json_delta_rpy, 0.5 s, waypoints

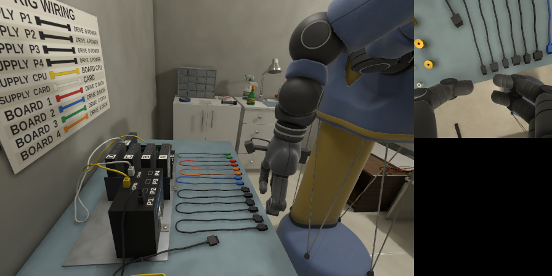R 436 -697 910, -3 0 -100, -96 28 2, 29, tips 0 -27 159, 15 25 160, -15 25 160. Base. Camera 787 -902 1231, -91 9 -41, 7 100 7

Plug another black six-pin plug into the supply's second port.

{"arm": {"position": {"x": -7.8, "y": 48.3, "z": -64.7}, "rotation": {"roll": -2.9, "pitch": -0.9, "yaw": 21.4}, "thumb": {"thumb_x": 0.0, "thumb_y": 0.2, "thumb_z": 0.0}, "index": {"index_x": 0.0, "index_y": 0.7, "index_z": 0.2}, "middle": {"middle_x": 0.0, "middle_y": 0.7, "middle_z": 0.2}}}
